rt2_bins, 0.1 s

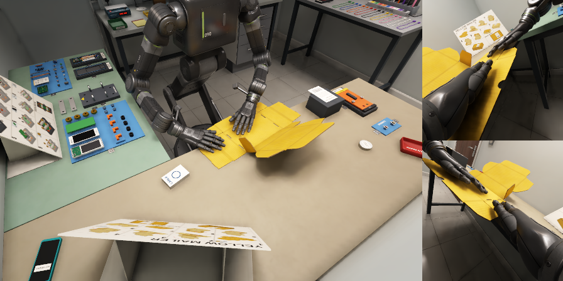R 366 -266 753, 21 38 -90, 79 48 39, 29, tips 55 104 74, 27 143 96, 5 154 101, -18 147 94, -41 126 81. L 365 -77 756, 9 -43 -90, -57 72 -40, 29, tips 55 -104 74, 27 -143 97, 4 -153 102, -17 -145 98, -38 -123 86. Base. Camera 948 -649 1524, -56 40 -73, 58 81 -1

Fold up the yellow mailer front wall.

0 129 126 137 127 129 127 184 128 128 128 128 128 128 128 128 128 128 128 128 128 128 128 128 127 128 128 128 128 179 128 128 128 128 128 128 128 128 128 128 128 128 128 128 128 128 128 128
